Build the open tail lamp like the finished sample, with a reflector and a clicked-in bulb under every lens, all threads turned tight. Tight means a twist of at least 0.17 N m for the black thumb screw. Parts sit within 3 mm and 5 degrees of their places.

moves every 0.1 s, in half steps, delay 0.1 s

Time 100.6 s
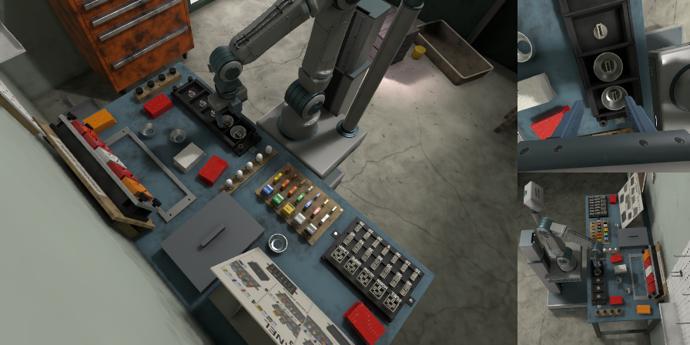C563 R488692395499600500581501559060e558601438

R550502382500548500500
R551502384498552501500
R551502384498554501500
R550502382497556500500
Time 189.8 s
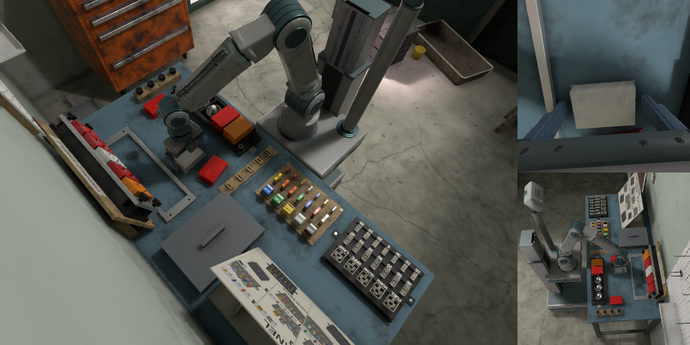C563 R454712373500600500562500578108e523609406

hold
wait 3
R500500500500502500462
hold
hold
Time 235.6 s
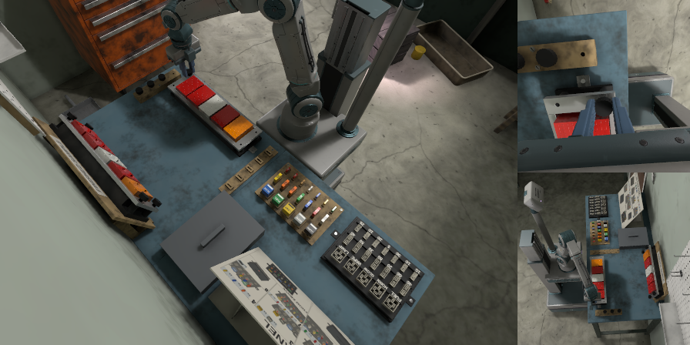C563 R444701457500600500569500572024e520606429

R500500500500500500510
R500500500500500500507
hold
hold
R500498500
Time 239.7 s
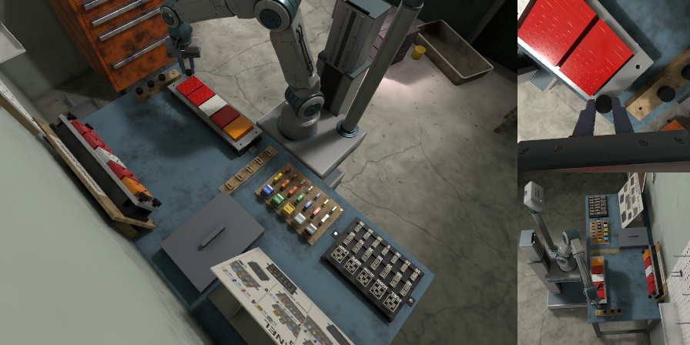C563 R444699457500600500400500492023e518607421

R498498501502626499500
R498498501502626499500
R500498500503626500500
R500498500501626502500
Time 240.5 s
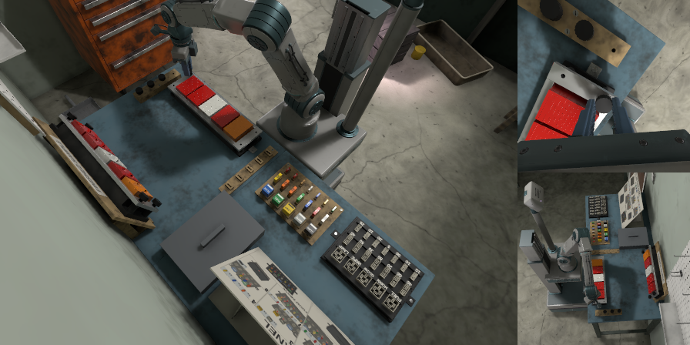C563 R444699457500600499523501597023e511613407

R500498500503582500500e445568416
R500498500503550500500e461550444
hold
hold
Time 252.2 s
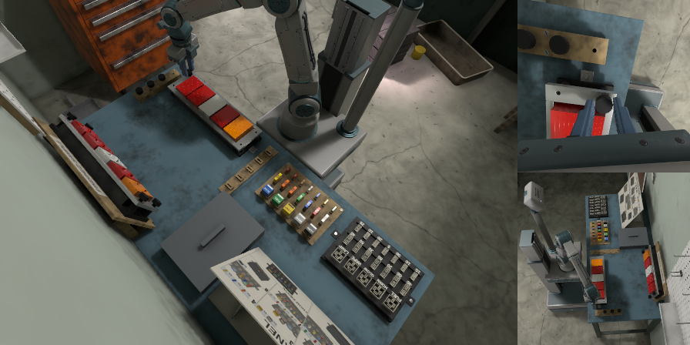C563 R444699457500600500559500581023e522606433

R499500498500618500500
R499500498500618500500
R499498498500618500500
R499498498500620500500
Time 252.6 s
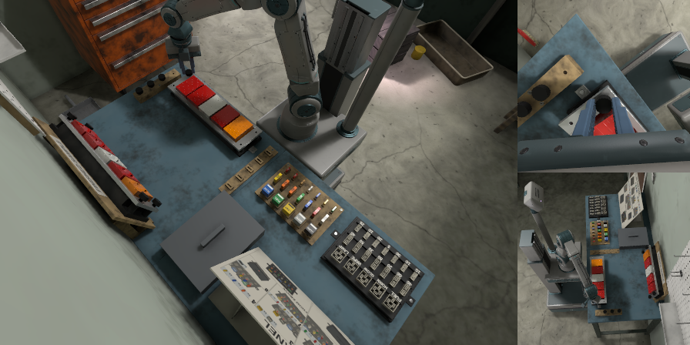C563 R444699457500600500598500521023e521606432

R499498498500620500500
R499498498500618500500
R499498498502618499500
R497498500502620499500
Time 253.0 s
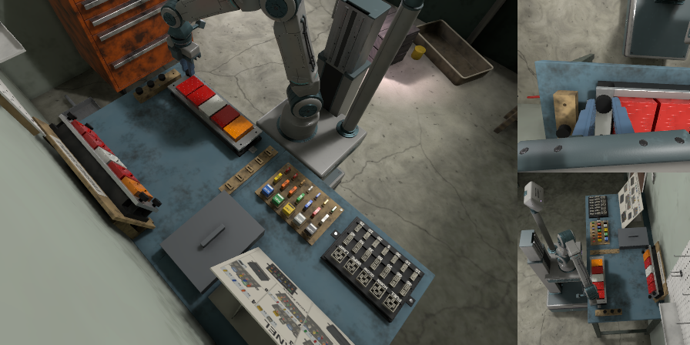C563 R444699457500600500575500433023e521606430

R497498500501620502500
R497498500501618502500
R497498500501618502500
R497498500501620502500
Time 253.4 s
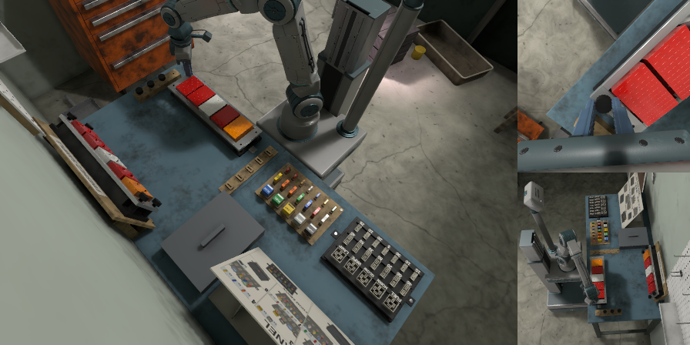C563 R444699457500600500511500401023e520606427

R497498500501620502500
R497498500503618500500
R497498500503618500500
R497498500503618500500e494502490
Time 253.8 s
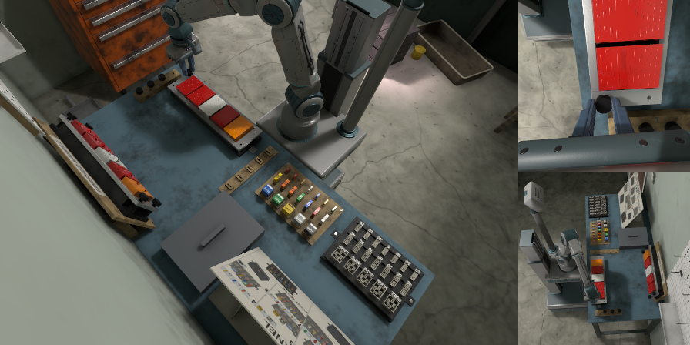C563 R444699457500600500426500433023e519607425

R497498500500620500500
R498498501500620500500
R498498501500620500500
R498498501503618500500
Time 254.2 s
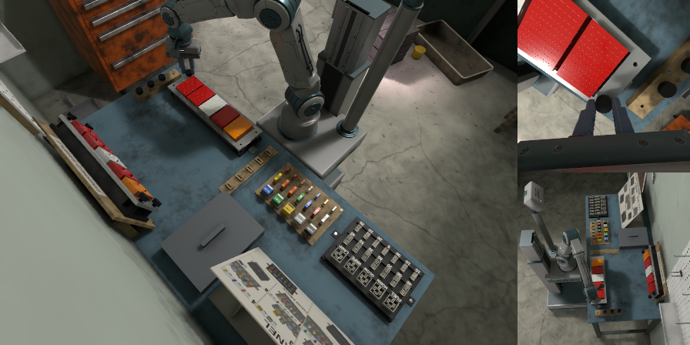C563 R444699457500600500401500511023e518607422

R498498501503618500500
R498498501501618502500
R500498500501620502500
R500498500501620502500
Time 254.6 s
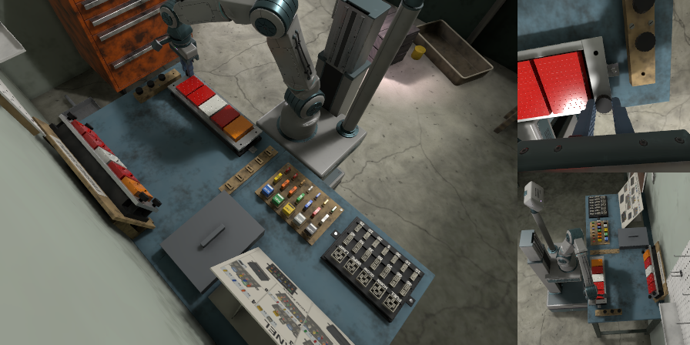C563 R444699457500600500433500574023e516609417

R500498500502618499500
R500498500502618499500
R500498500502616499500e472528445
R500498500503600500500e462540430
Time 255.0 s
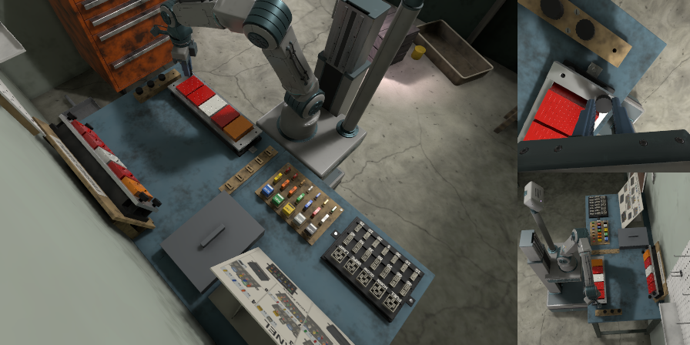C563 R444699457500600499521501598023e512612410

R500498500503582500500e453554419
R500498500502560499500e453556429
R500498500502542499500e460550447
R500498500500522500500
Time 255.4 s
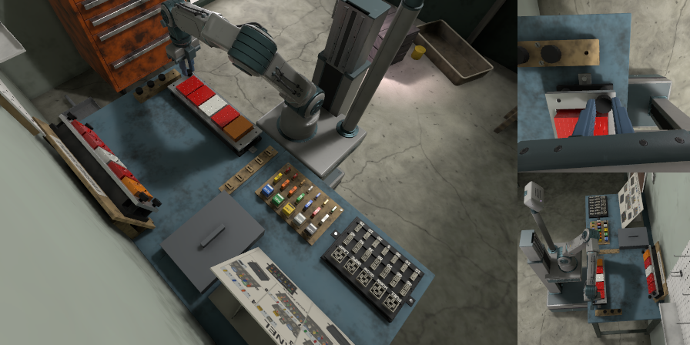C563 R444700457500600500567500574023e504621396

hold
R499498498500504500500
hold
hold
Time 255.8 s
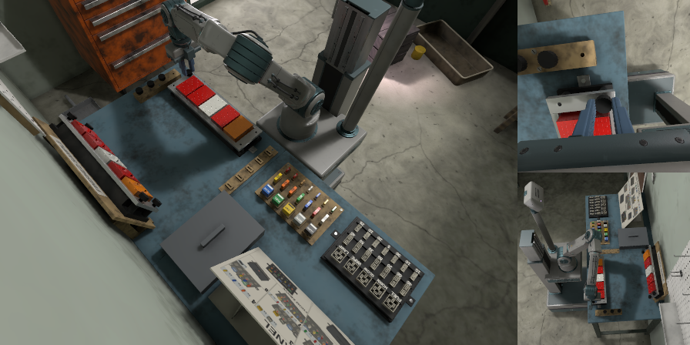C563 R444700457500600500572500570023e501624392

R500500500500500500500
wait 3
R500500500500500500513
hold
hold
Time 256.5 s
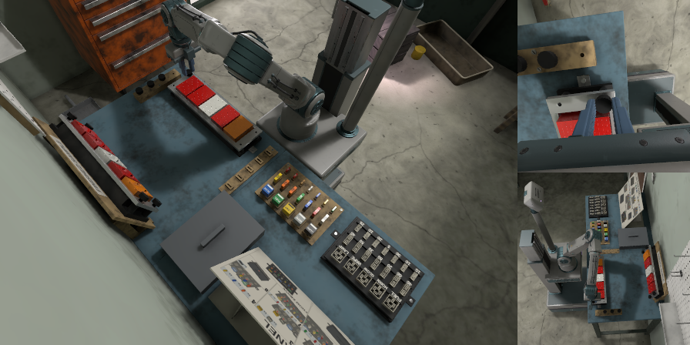C563 R444700457500600500572500570023e501625392

hold
R500498500500498500500
R497486500500474500500e496504495
R494472500500442500500e507494505
R487470498500416500500e518476524
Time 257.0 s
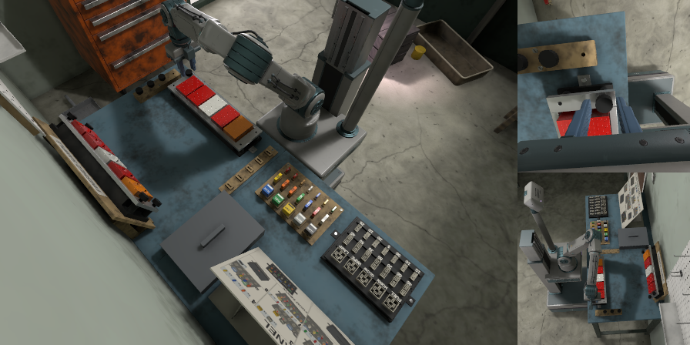C563 R444699457500600500567500574036e501625392

R483476499498402501500e525466542
R480484501498396501500e525460555
R479490500500396500500e522466557
R479492500500396500500e514472551
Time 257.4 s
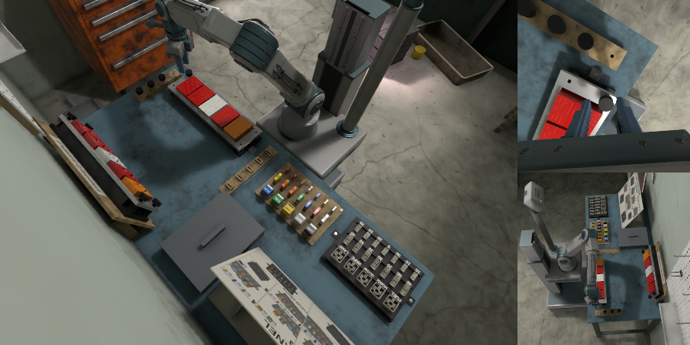C563 R441694457500600500508500600036e505619399

R477494498500396500500
R477496498500394500500
R479498500498394501500
R479498500497396500500
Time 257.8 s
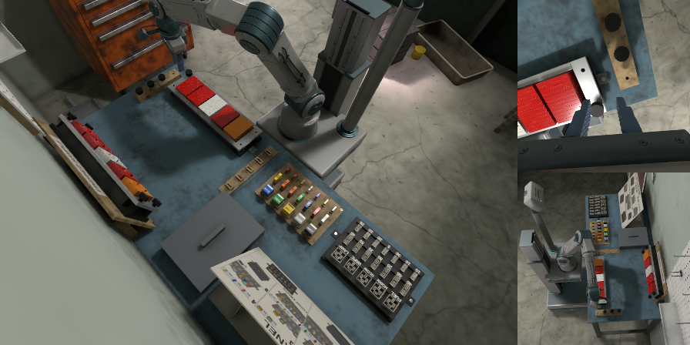C563 R436692457500600500439500579036e507614408

R479498500500396500500
R479500500500396500500
R480500498498394501500
R480502501498396501500
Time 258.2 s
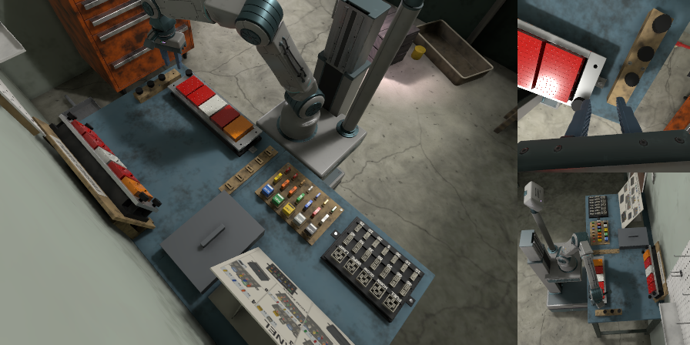C563 R432692456500600500401500517036e507613415

R480500498500396500500
R480502498500396500500
R479502500500394500500
R479502500500394500500
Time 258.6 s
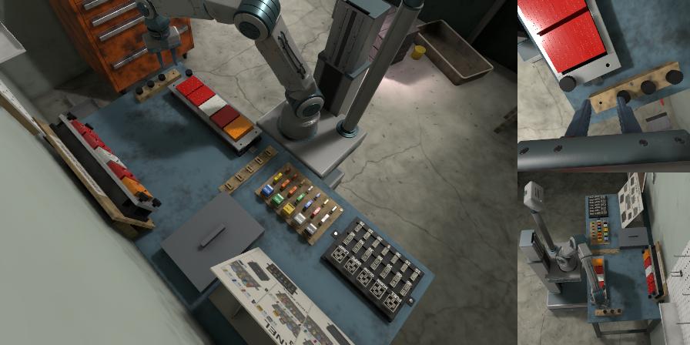C563 R428692456500600500411500454036e505613420

R477504498500394500500
R477506498497396500500
R477508501498396501500
R479510500500396500500
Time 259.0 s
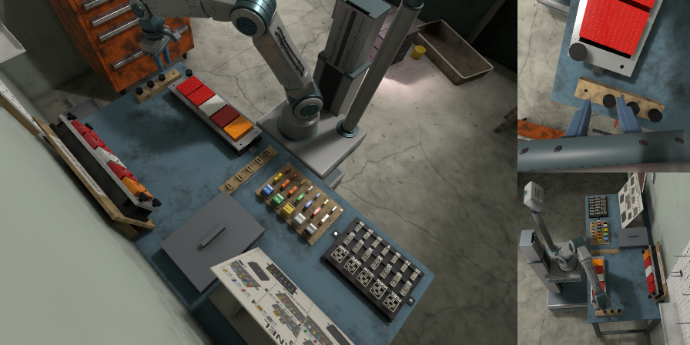C563 R423693456500600500475500403036e503614425

R480514498500394500500e485510513
R483520499500394500500
R487526500498398501500
R493520501500430500500
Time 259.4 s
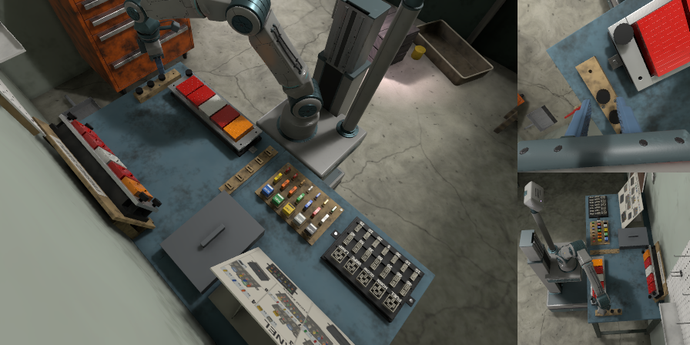C563 R419696456500600500547500412036e500616428

R497510500500468500500
hold
hold
hold
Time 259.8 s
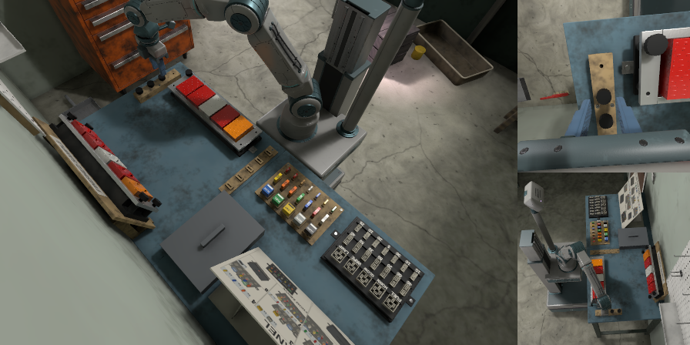C563 R418699456500600500573500431036e499617430

hold
R500520500
R500540500
R500544500
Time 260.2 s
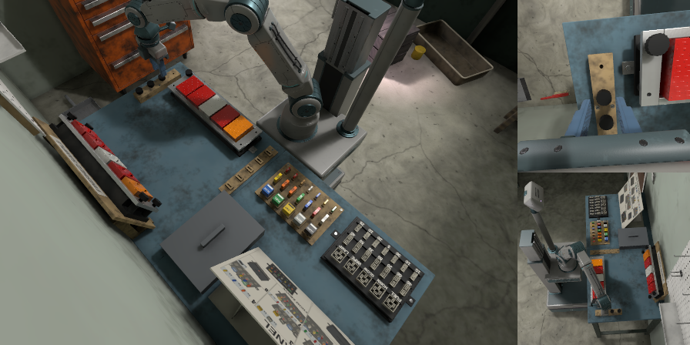C563 R418701456500600500572500431036e499617430

R500530500
R500518500
R500512500
hold
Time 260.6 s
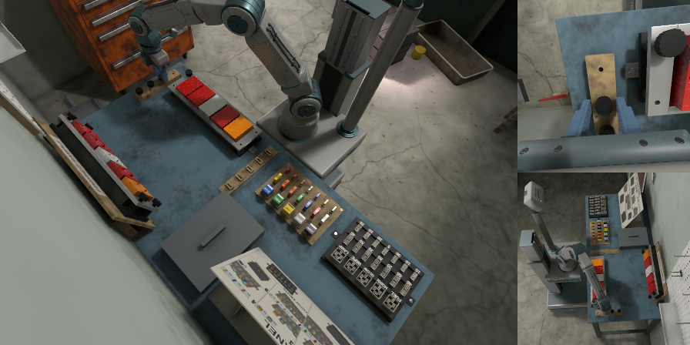C563 R418707456500600500572500431036e497618430

hold
hold
R500500500
hold
hold
R500500500500500500474
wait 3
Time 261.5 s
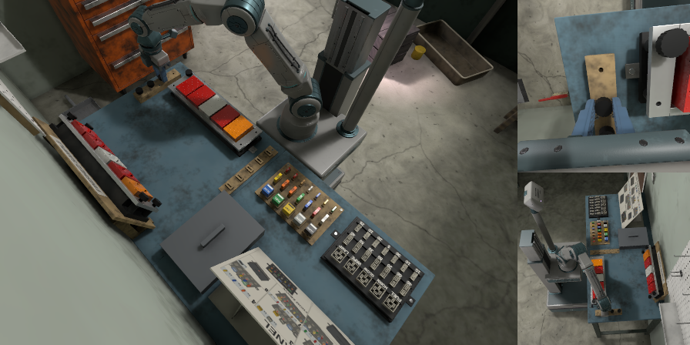C563 R418708456500600500572500431024e496618430

R500484500
R500456500
R503422497500498500500
R506394495500494500500
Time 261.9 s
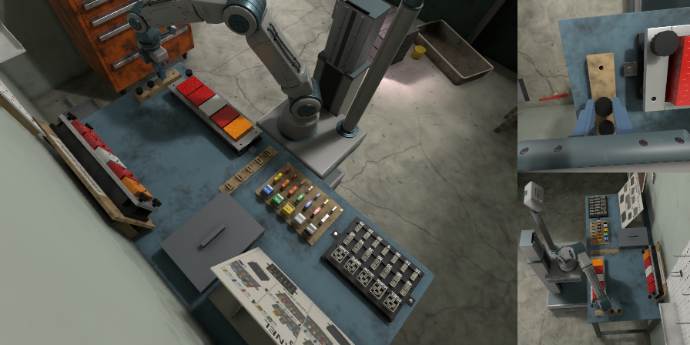C563 R418702456500600500572500431024e498618430

R526400475500484500500
R558434445500472500500
R586470419500460500500
R596490409500452500500
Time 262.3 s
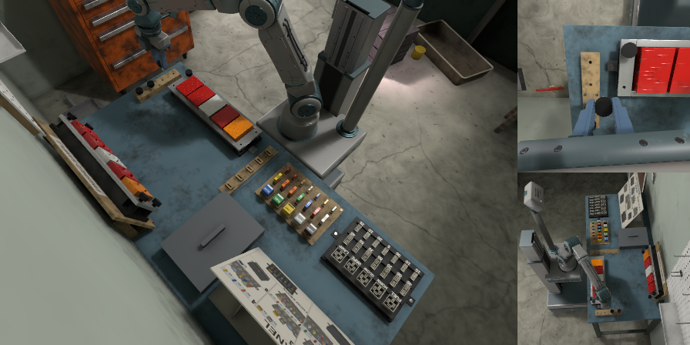C563 R426685448499600500581500442024e508611429

R594498410500448497500
R594502410500444497500
R596500409499440498500
R597500410499438498500
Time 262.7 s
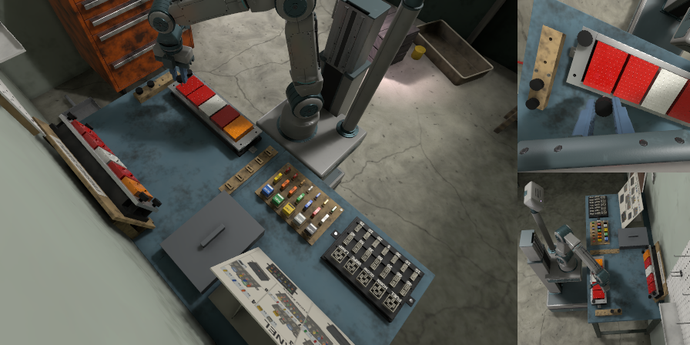C563 R443685432500600500596500471024e528604428

R594500410499438498500
R594502410499438498500
R596502409500440500500
R594500410500440500500
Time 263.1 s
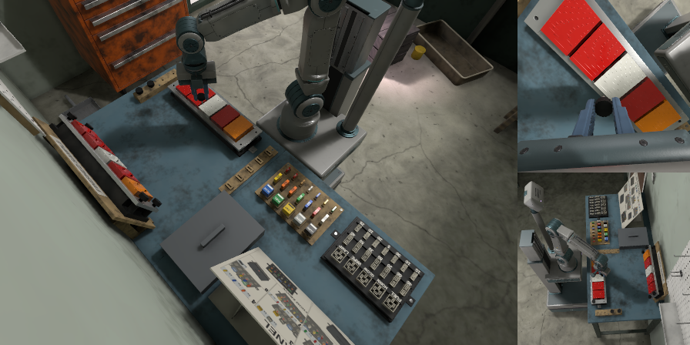C563 R465685411500600500598500520024e546601430

R594500410499442498500
R594500410500446497500
R591508413499452498500
R585518418499458498500
